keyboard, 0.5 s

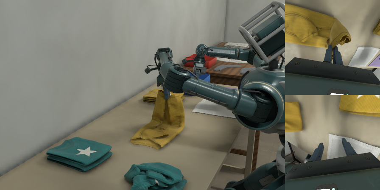R 295 550 1908, -19 88 -43, 4 44 90, 60. L 120 514 1615, 10 98 18, 42 -20 88, 6. Base. Camera 676, 0 30 95, 100 0 0

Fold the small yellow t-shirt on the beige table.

R> a1 f1 L> s2
